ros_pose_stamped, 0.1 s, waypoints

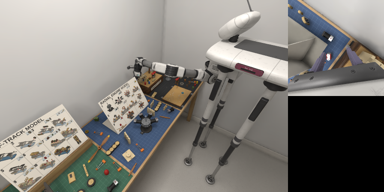R 804 362 153, 13 25 -96, 86 -50 -1, 66. Base. Camera -154 1059 965, 58 -49 -65, -67 -74 -3
pose: {position: {x: 0.8045, y: 0.3615, z: 0.1530}, orientation: {x: -0.859, y: -0.492, z: -0.121, w: 0.074}}
gripper: {position: 0.0663}
base: {forward: 0.0000, left: 0.0000, turn_left: 0.000}

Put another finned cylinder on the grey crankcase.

pose: {position: {x: 0.8147, y: 0.3852, z: 0.1064}, orientation: {x: -0.643, y: -0.746, z: -0.108, w: 0.134}}
base: {forward: -0.0002, left: 0.0002, turn_left: 0.000}
